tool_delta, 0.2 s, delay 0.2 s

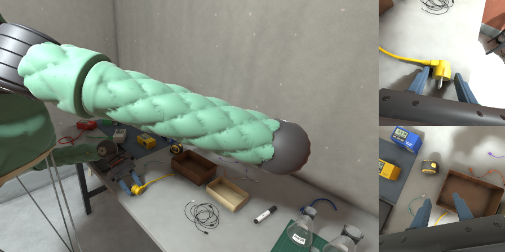R -9 500 882, 5 92 39, 99 0 -14, 46. L -195 653 685, 63 67 -38, -52 0 -85, 54. Base. Camera 674, 3 44 90, 100 -7 0

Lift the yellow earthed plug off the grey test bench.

R500500500 L499500502499500499460
